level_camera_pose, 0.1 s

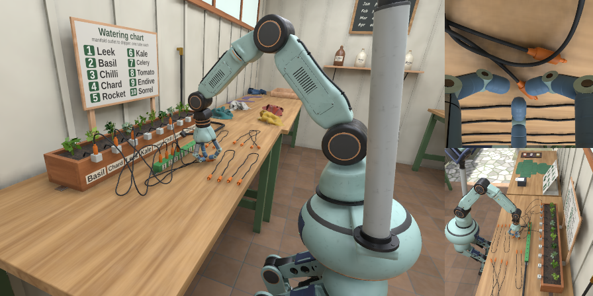R -43 404 938, 13 99 5, 64 -12 76, 19, tips 0 -20 131, 15 8 130, -14 8 130. Base. Camera 418, 2 35 94, 100 -6 0
R489601485513599505564488576019t500500500i500500500m500500500 B500500500

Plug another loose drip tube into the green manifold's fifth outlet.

R489598485513599505564488576029t500498502i505503503m495503503
